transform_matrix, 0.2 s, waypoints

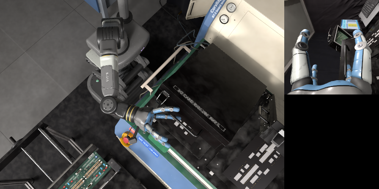R 554 -218 753, 92 35 20, -11 70 -70, 126, tips 0 -73 123, 72 0 123, 0 73 123, -72 0 123. Camera 583 -391 1658, -19 20 -96, 73 69 0
matrix: 0.383 -0.114 0.917 0.554 -0.623 0.701 0.347 -0.218 -0.683 -0.704 0.197 0.753; gripper: 0.126; thumb: 0.000 -0.073 0.123; index: 0.072 0.000 0.123; middle: 0.000 0.073 0.123; ring: -0.072 0.000 0.123

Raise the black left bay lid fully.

matrix: 0.417 -0.046 0.908 0.548 -0.609 0.728 0.316 -0.182 -0.675 -0.684 0.275 0.823; gripper: 0.117; middle: 0.000 0.069 0.124
